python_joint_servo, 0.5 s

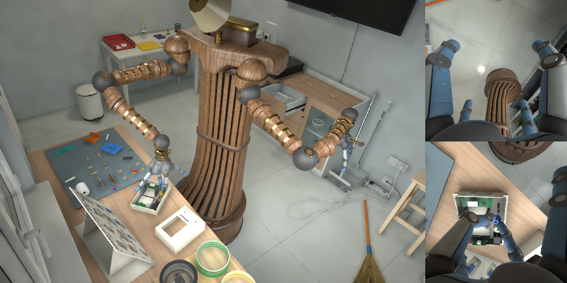R joints 17 97 -120 116 81 -62 34, 517 18 88, 4 -2 -100, 40 92 0, 10, tips 0 -15 180, 140 0 163, 0 14 180, -140 0 163. L joints 62 76 87 115 -79 -99 53, -152 715 211, 0 0 -100, 66 75 0, 195, tips 0 110 179, 110 0 179, 0 -110 179, -110 0 179. Torso joints 349. Base. Camera 1322 837 1279, -66 -42 -62, -58 82 6
right.servo_j([0.301, 1.689, -2.086, 2.024, 1.405, -1.081, 0.587])
right.gripper.move(0.010)
right.move_thumb(0.000, -0.015, 0.180)
right.move_index(0.140, 0.000, 0.163)
right.move_middle(0.000, 0.014, 0.180)
right.move_ring(-0.140, 0.000, 0.163)
left.servo_j([1.078, 1.325, 1.516, 2.016, -1.371, -1.727, 0.920])
left.gripper.move(0.195)
left.move_thumb(0.000, 0.110, 0.179)
left.move_index(0.110, 0.000, 0.179)
left.move_middle(0.000, -0.110, 0.179)
left.move_ring(-0.110, 0.000, 0.179)
torso.move(0.349)
base.move(0.000, 0.000, 0.000)

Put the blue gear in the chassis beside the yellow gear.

right.servo_j([0.283, 1.660, -2.099, 1.996, 1.378, -1.076, 0.590])
right.gripper.move(0.000)
right.move_thumb(0.000, -0.012, 0.178)
right.move_index(0.140, 0.000, 0.162)
right.move_middle(0.000, 0.011, 0.178)
right.move_ring(-0.143, 0.000, 0.160)
